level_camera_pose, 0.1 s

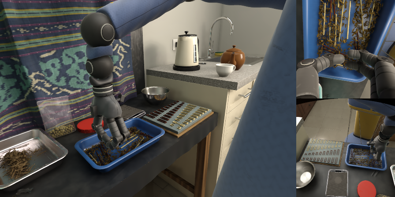R -143 336 494, 0 100 -1, 79 0 -61, 5, tips 0 -14 159, 15 13 160, -15 13 160. Base. Camera 385, -1 34 94, 100 4 0
R464584374500600499579500439005t500500500i500500500m500500500 B500500500

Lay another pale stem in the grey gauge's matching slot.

R470585380499600500579501438005i500500501
